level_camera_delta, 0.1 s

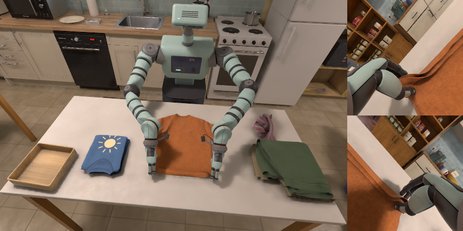R -78 769 426, 0 98 -18, -1 -18 -98, 18, tips 13 24 105, 18 54 105, 3 54 105. L 200 767 404, -3 98 -18, 14 18 97, 18, tips 13 -24 105, 18 -54 105, 3 -55 106. Base. Camera 1610, 2 70 72, 100 -2 0

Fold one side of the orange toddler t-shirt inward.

R500499496497500500507t500497500i500504500m500504500 L499499496497500501508t500503500i500498500m500497500
